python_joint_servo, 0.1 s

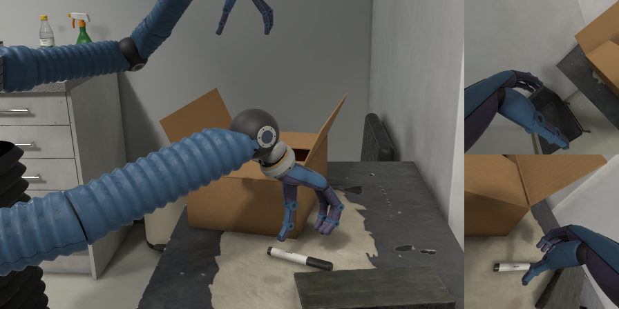R joints 80 38 -63 81 -113 66 -171, 934 -218 68, 0 0 -100, 87 49 0, 66, tips 15 0 143, 23 81 142, 6 82 142, -10 82 137. L joints 89 56 -43 98 67 -99 30, 767 438 372, 0 0 -100, -100 0 0, 116, tips 15 27 139, 23 -111 142, 6 -111 142, -10 -112 137. Torso joints 236. Camera 938 -1193 556, -13 94 -32, 99 12 -4
right.servo_j([1.404, 0.660, -1.098, 1.411, -1.964, 1.152, -2.987])
right.gripper.move(0.066)
right.move_thumb(0.015, 0.000, 0.143)
right.move_index(0.023, 0.081, 0.142)
right.move_middle(0.006, 0.082, 0.142)
right.move_ring(-0.010, 0.082, 0.137)
left.servo_j([1.562, 0.971, -0.755, 1.712, 1.166, -1.724, 0.530])
left.gripper.move(0.116)
left.move_thumb(0.015, 0.027, 0.139)
left.move_index(0.023, -0.111, 0.142)
left.move_middle(0.006, -0.111, 0.142)
left.move_ring(-0.010, -0.112, 0.137)
torso.move(0.236)

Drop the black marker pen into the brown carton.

right.servo_j([1.375, 0.659, -1.111, 1.406, -1.995, 1.118, -2.964])
right.gripper.move(0.060)
right.move_thumb(0.015, 0.005, 0.144)
right.move_index(0.023, 0.078, 0.142)
right.move_middle(0.006, 0.079, 0.142)
right.move_ring(-0.010, 0.080, 0.137)
left.servo_j([1.562, 0.971, -0.755, 1.711, 1.166, -1.724, 0.529])
